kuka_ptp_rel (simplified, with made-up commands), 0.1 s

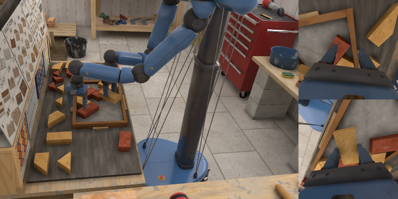R joints -34 13 97 0 -110 78, 437 23 104, 0 0 -100, 70 71 0, 56. L joints -10 32 66 0 -98 -100, 613 123 91, 0 0 -100, 94 -34 0, 66. Torso joints 716. Base. Camera 558 1403 971, -21 -81 -54, -98 19 10

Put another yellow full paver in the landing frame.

R: PTP_REL {A1 -0.11, A2 0.03, A3 -0.59, A4 0.01, A5 0.56, A6 0.12}
R: GRIP(38.2)
